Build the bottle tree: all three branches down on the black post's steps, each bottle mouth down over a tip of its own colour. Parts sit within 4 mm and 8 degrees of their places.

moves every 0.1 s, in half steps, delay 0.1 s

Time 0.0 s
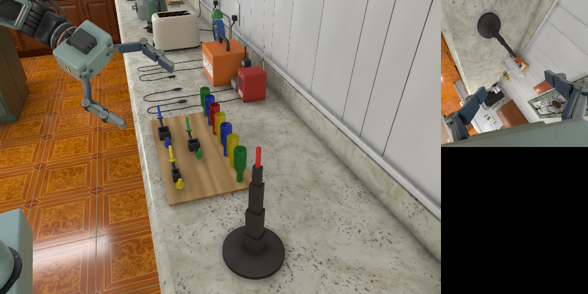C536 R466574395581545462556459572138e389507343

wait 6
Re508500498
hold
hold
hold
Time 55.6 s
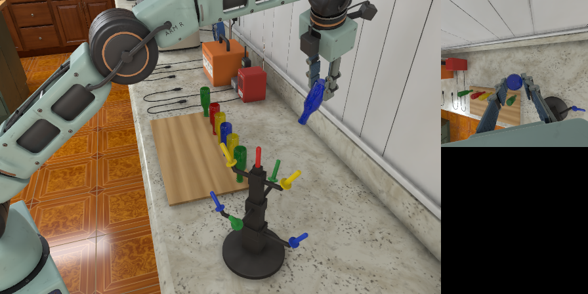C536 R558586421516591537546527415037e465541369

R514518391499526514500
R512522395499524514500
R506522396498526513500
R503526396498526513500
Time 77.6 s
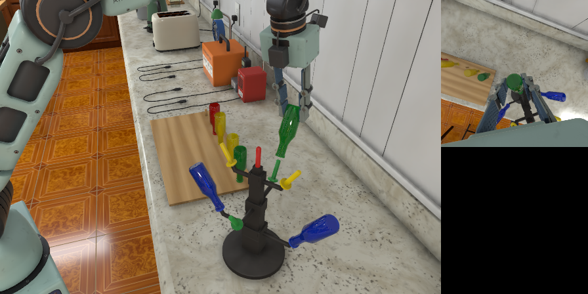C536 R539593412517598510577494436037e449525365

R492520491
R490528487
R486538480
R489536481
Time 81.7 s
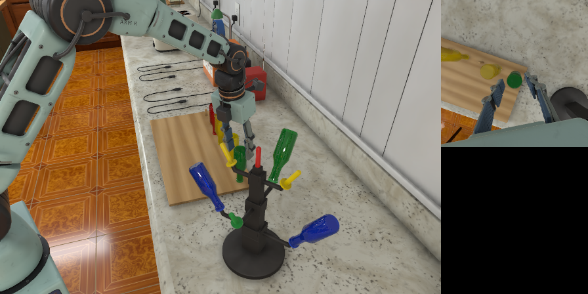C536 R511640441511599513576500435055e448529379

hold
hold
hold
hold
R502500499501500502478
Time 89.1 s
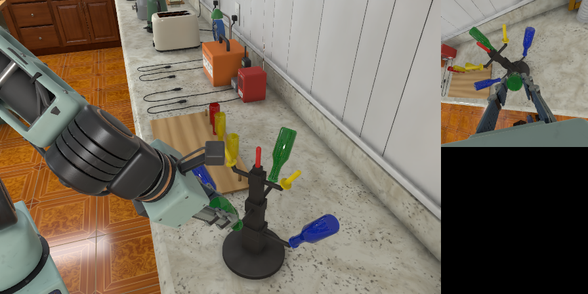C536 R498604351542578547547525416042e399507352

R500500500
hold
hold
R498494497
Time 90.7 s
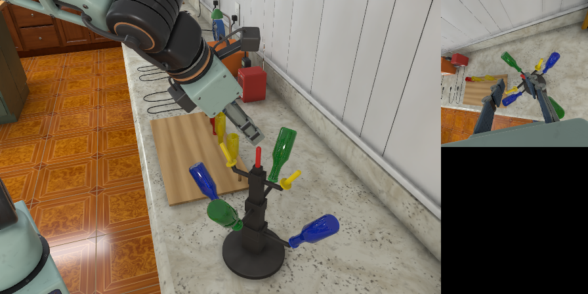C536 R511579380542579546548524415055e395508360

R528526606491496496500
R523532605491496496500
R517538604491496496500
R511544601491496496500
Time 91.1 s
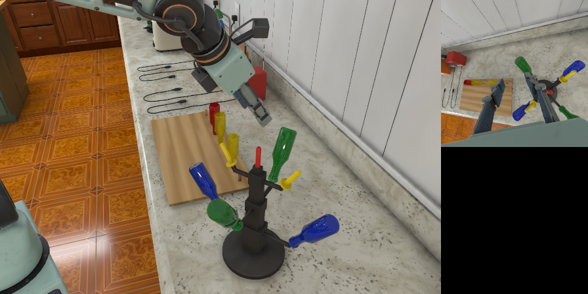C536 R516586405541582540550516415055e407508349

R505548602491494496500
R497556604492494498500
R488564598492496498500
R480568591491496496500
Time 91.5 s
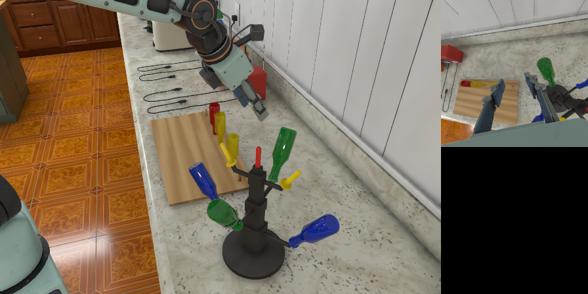C536 R516597426541584536553510416055e425511346

R471574585489494497500
R466576580490494499500
R461578572493496500500
R456578563495496499500
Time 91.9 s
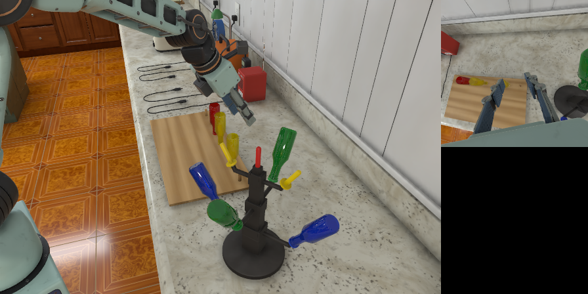C536 R511611442541586531556503417055e433515354

R456572552495496499500
R461564540
R473550525
R486534515e513512518
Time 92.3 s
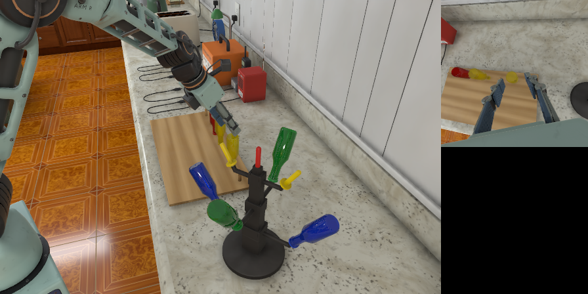C536 R502626452541587529558500418055e437518366

R492518507e510508506
R498504501e503502501
hold
hold
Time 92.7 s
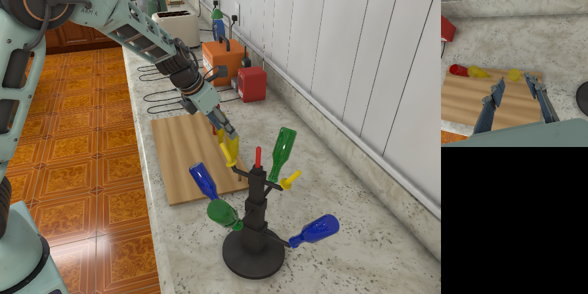C536 R501630453541587529558500418055e439520368

hold
R508514505
R515530510
R521544516
R521546516
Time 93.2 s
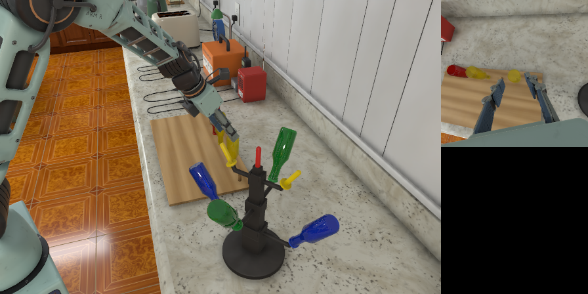C536 R503634455540587529558500418055e442523372

R517538513500500500500
R512526509
R508514505
hold
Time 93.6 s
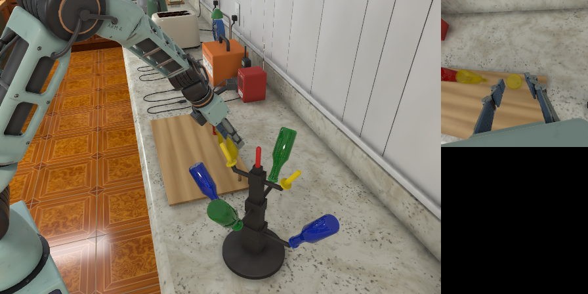C536 R506641457540587529558500418055e446527376

hold
hold
R500500500500500500478
hold
hold
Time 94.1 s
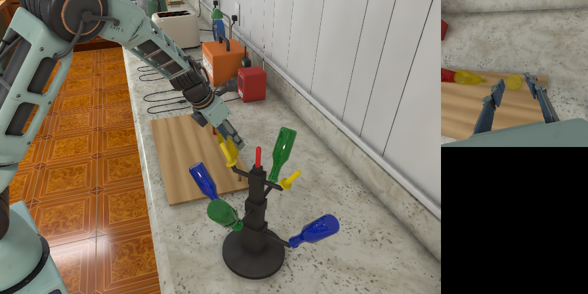C536 R506642457540587529558500418052e446527376

hold
hold
hold
R500488500
R500470500
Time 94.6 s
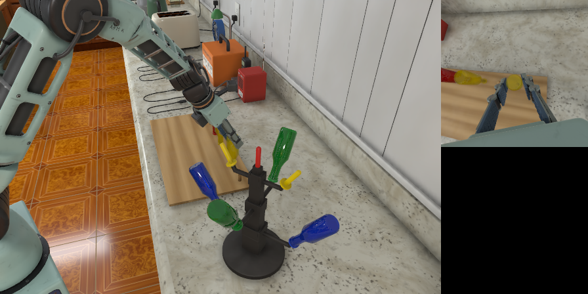C536 R506642457540587529558500418037e446527376

R501444497
R502418496501502502500
R506402490503504505500
R509398480503508510500
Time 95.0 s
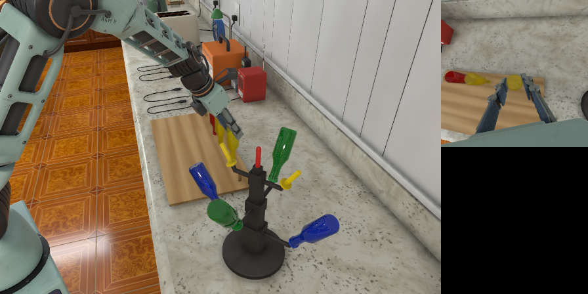C536 R507630457540587529557501418037e443523371

R516400467504510511500e487480447
R520404455505512513500e487482447
R526412445507514512500e483484452
R528418437505514513500
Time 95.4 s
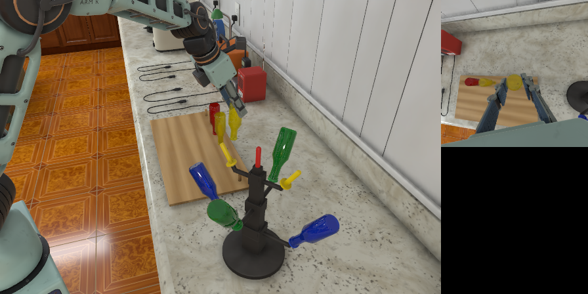C536 R509609451535589529551508414037e440518360

R531426428505514513500
R535430421506516515500
R536438416505516516500
R539446414504514514500
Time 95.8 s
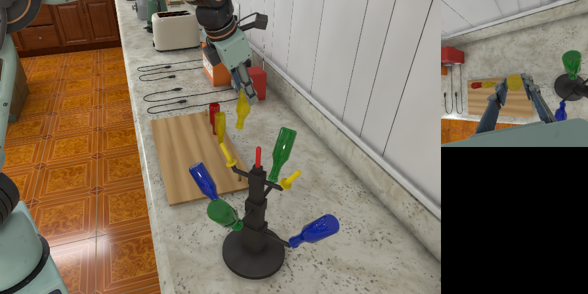C536 R516590433529591531539518410037e435515349

R540454411504514514500
R540458407504516514500
R540462407503516512500e517508469
R542466405503514512500
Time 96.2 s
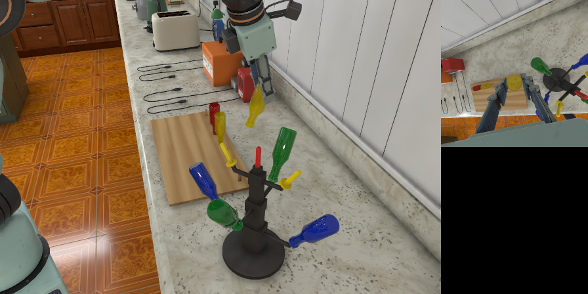C536 R524581416523592531528524407037e435515345

R542472403502514515500
R540476404502514515500
R540478404501516513500
R540482404503516512500
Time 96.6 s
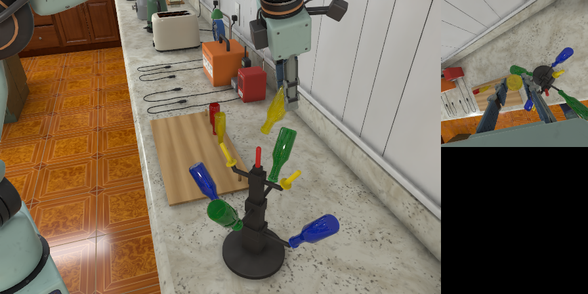C536 R533574393515594531514529405037e443520337

R541486401503514512500
R541490401502512511500
R538494408500510507500
R533500418499506505500
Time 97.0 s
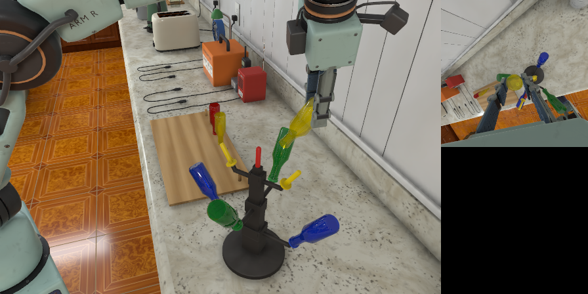C536 R541571374511594532503532405037e450525333

R523506437
R512512458
R505510476e502506485
Re501502490
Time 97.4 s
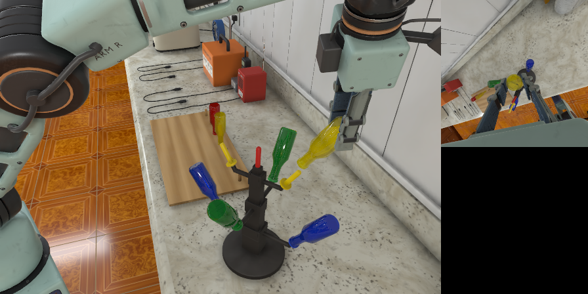C536 R546572360509595531500531405037e455530329

hold
hold
hold
hold
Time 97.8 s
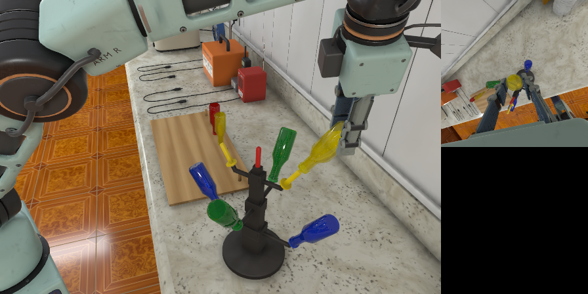C536 R546573359509595531500531405037e456531328

R497510502
R492518507
R489520509
R488522507
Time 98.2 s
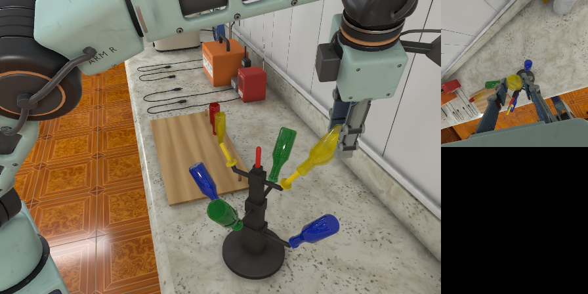C536 R546575360509595531500531405037e454529328

R486530508
R481538511
R481536511
R486526511
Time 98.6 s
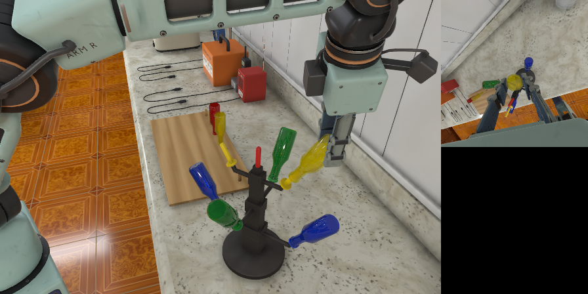C536 R542582362510595531499531405037e448525326

R493514504
hold
R500500500
hold
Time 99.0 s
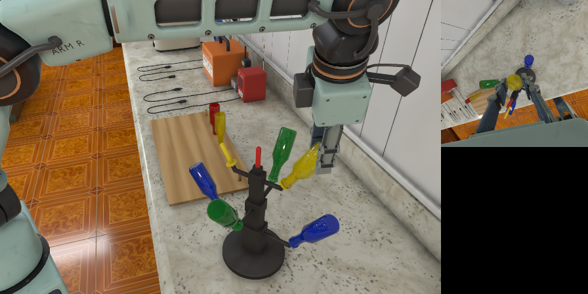C536 R541585363509595531499531405037e447525326

hold
hold
R500500500498500501518
hold
hold
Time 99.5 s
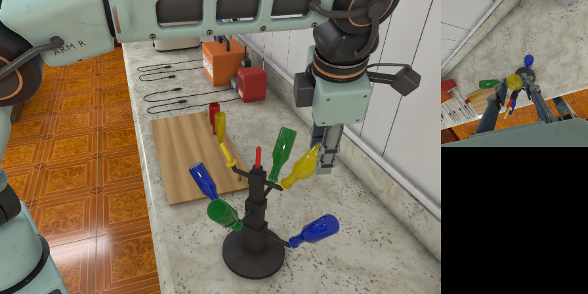C536 R541585363509595530499530405047e448525327

hold
hold
hold
R501488497
R504468491
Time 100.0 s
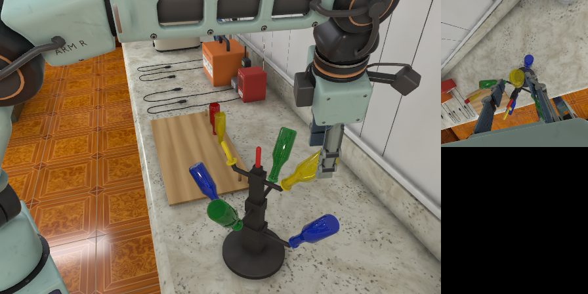C536 R541585363509595530499530405055e448525327

R501450502501496497500
R490440527500490496500
R476448561499482491500
R465476586499474487500e468474517
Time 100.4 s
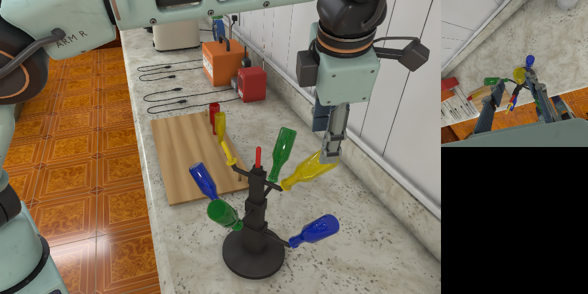C536 R540576364510595531503531405055e448525328

R458502597500468484500e460472515
R458516595499466482500e459474517
R458522595497468483500e463478520
R458526597497468483500
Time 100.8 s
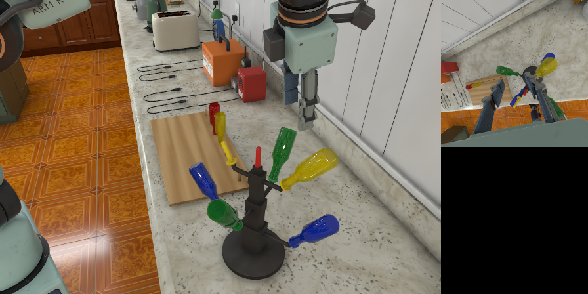C536 R532574384514594532527528408055e440519333

R458532597499466482500
R458534595499466482500
R459536592496466481500
R459536592496468481500
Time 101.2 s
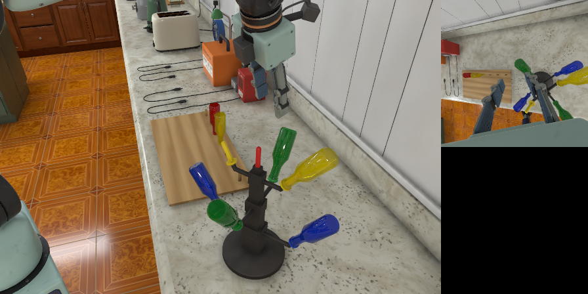C536 R523581405518592534552520417055e434515337

R462540592496468481500
R462540592497468483500e509502518
R461542591495472484500e514506520
R461544591496478486500
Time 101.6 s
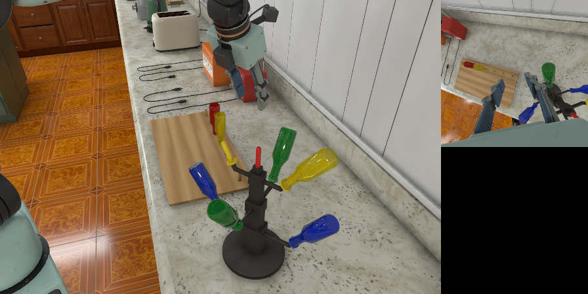C536 R514590427522591535575507434055e435515344

R463544590498484489500
R464546589499488494500
R464548589501494497500
R464550589
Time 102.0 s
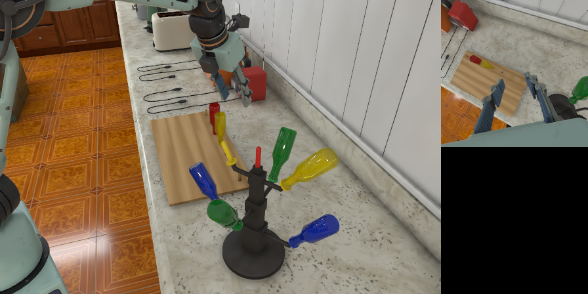C536 R507599444524590536582501442055e439517350

R464552589
R468552587
R468556587
R470558586
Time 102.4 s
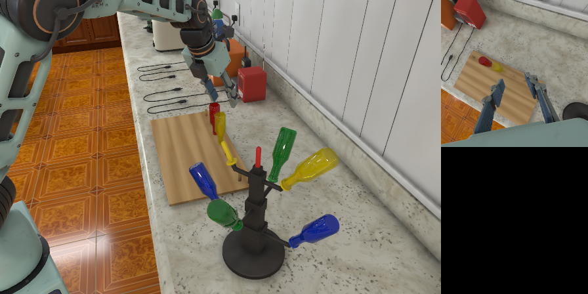C536 R499610464524590536582501443055e444522363

R476556577e523536563
R483556566
R491550547
R497538530
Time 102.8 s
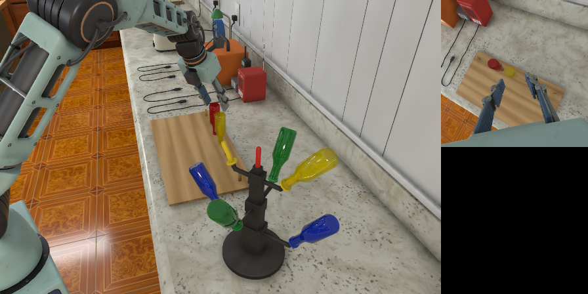C536 R494623481524590536582501443055e449530378

R500522516
R501510506
hold
hold
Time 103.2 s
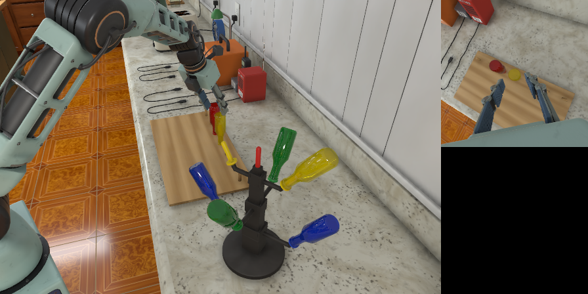C536 R493629485524590536582501443055e451533382

hold
hold
R504516507
R508532514
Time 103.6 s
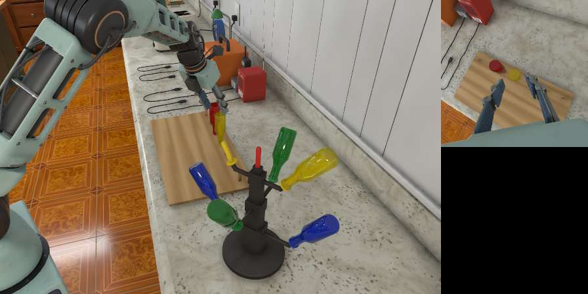C536 R494630485525590536582501443055e451534383

R513544518
R514546520
R510542517
R507530512
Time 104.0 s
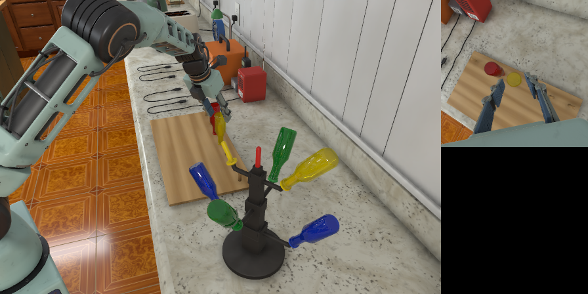C536 R497640489524590536582501443055e454540388

R503514505
hold
hold
hold
R500500500500500500478
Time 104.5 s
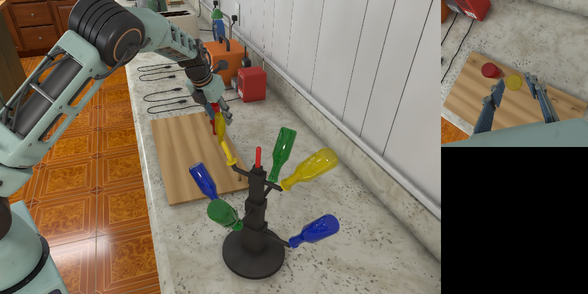C536 R497641490525590536582501443055e454541389

hold
hold
hold
hold
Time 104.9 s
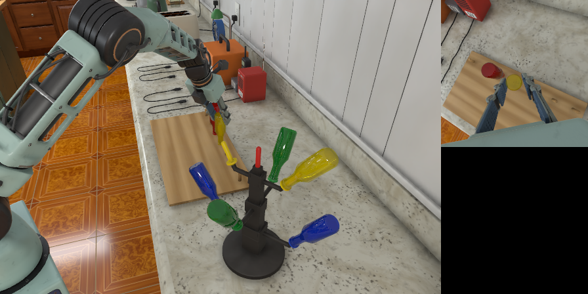C536 R497641490525590536582501443037e454541389

hold
Re493498504
Re476490514
Re463484524
R498500501e456482528
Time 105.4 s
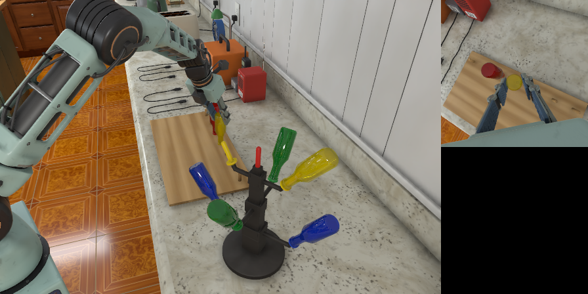C536 R497641490524590536582501443037e450539391

Re456486528
Re458490527
Re458492527
Re459494529
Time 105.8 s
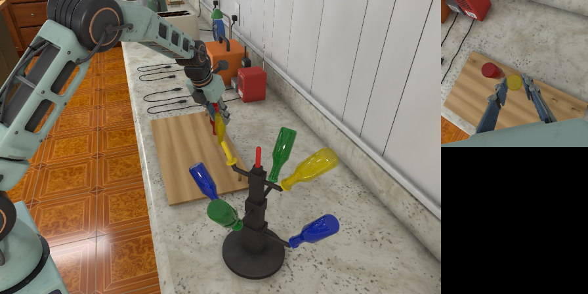C536 R497641490524590537582501443037e444537396

Re461496528
Re461500528
Re463502527
Re461504528
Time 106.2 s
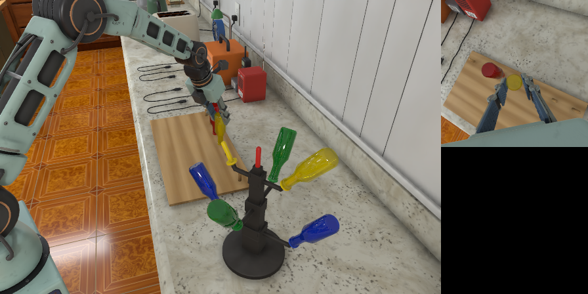C536 R497641490524590537582501443037e435536401

Re462506530
R498494501e467504522
R500476500e479496508
R504454500e490488494
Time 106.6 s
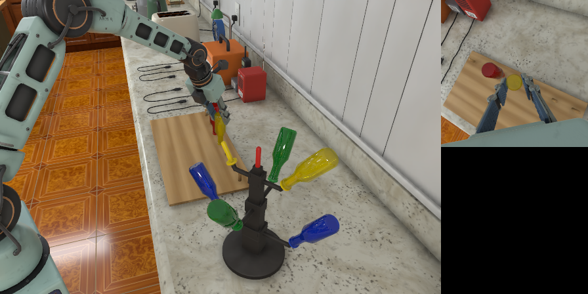C536 R497641490525590536582501443037e428537407

R514430501e497486488
R528418497e503488486
R543410493
R547410486
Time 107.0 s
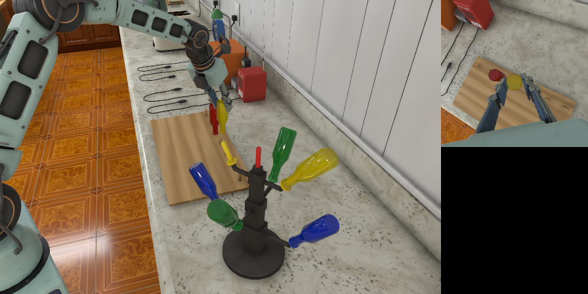C536 R501625490525590536582501443037e427534404

R546408472500500500500
R541408459
R532414448
R520420439499500498500
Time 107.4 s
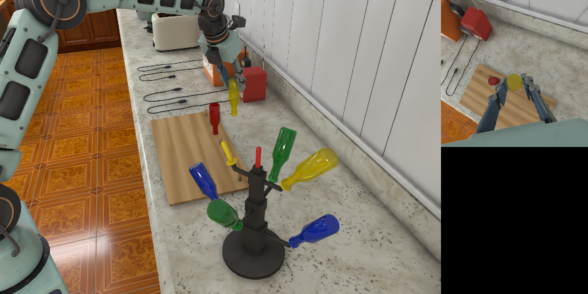C536 R510607484524590536582501443037e430531399

R510424431497498495500
R502430422493498492500
R497436416490496487500
R489444411488494484500
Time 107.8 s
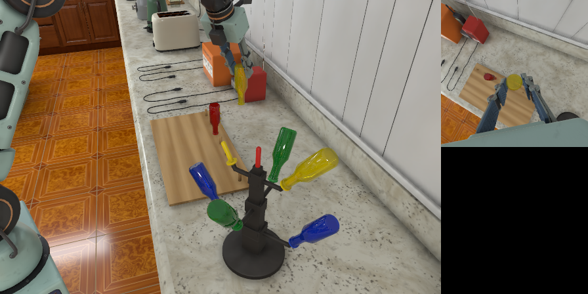C536 R513591470527590535583497444037e426523389

R482450408488494484500
R477456407488494484500
R473462404486494485500
R469466405486494485500
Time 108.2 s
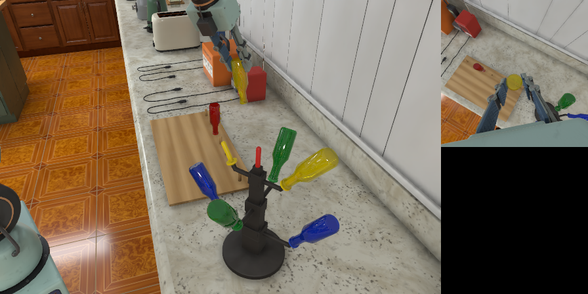C536 R509580450537588530584482448037e415513374

R467470406486496485500
R463474403486496485500
R462480404486494488500
R461484407486494488500
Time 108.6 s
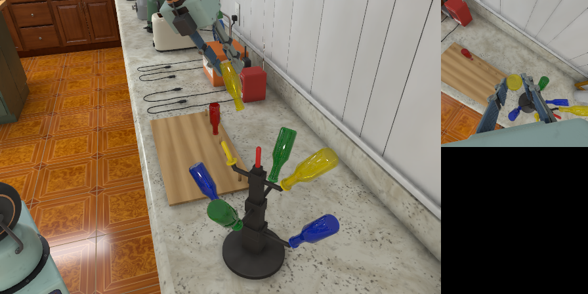C536 R502573429546585523583467454037e405508353

R461488407487496489500
R457492409490498492500
R462496420494500494500e469514416
R471502436496500498500
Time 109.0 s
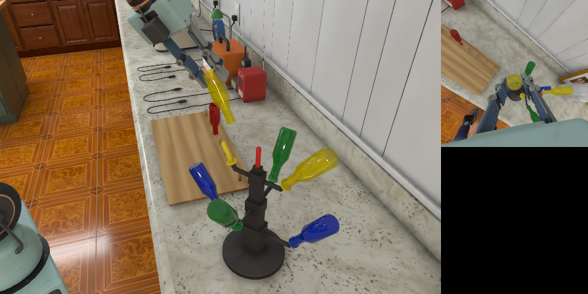C536 R493570409553583518581457460037e395508332

R482506455
R490508471
R495504487
hold
